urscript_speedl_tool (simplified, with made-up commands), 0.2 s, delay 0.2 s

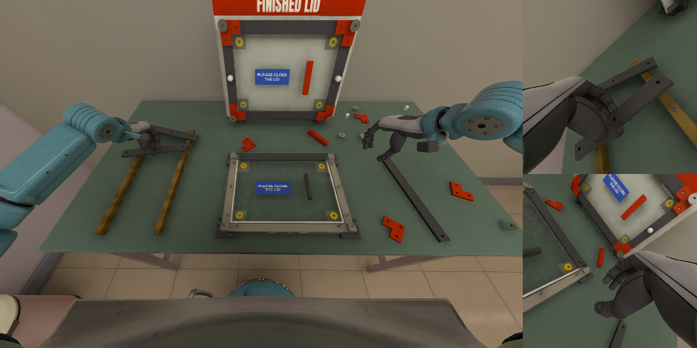R 319 363 333, 0 100 1, -31 -1 95, 34, tips 15 22 125, 24 71 125, 6 71 125. L -372 446 419, 0 100 1, 14 1 -99, 25, tips 15 -27 124, 24 -68 125, 6 -68 125. Base. Head 0 55. Camera 501, 0 82 57, 100 0 0

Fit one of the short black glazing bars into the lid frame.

right: speedl(in_tool([0.000, 0.000, 0.000, 0.00, 0.00, 0.00]), a=5)
right: rq_move(165)
right: set_thumb([0.000, 0.000, 0.000])
right: set_index([0.000, 0.000, 0.000])
right: set_middle([0.000, 0.000, 0.000])
left: speedl(in_tool([0.097, 0.048, -0.046, 0.01, 0.00, 0.69]), a=5)
left: rq_move(226)
left: set_thumb([0.000, 0.000, 0.000])
left: set_index([0.000, 0.000, 0.000])
left: set_middle([0.000, 0.000, 0.000])
set_base([0.000, 0.000, 0.00])
set_head([0.00, 0.00])
